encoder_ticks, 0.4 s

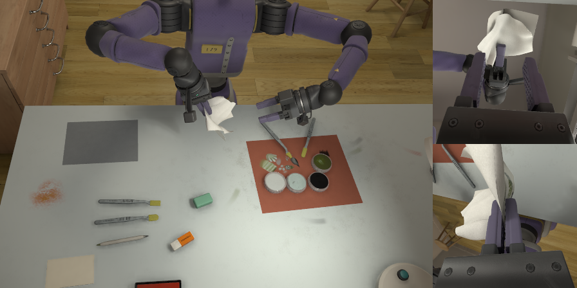R joints 117 46 -89 108 -66 76 61, 371 -61 181, 7 42 -91, 5 -91 -41, 2. L joints 121 64 -116 105 -18 51 96, 375 90 176, 1 -90 -43, 100 -2 7, 40. Torso joints 243. Camera 983 -156 958, -54 12 -83, 8 99 9
3380,2575,1038,3278,1292,2908,2744,2,3427,2774,731,3244,1839,2632,3137,40,243

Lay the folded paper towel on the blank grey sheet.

3389,2575,1026,3279,1294,2901,2871,0,3275,2896,810,3426,1986,2427,2931,34,243
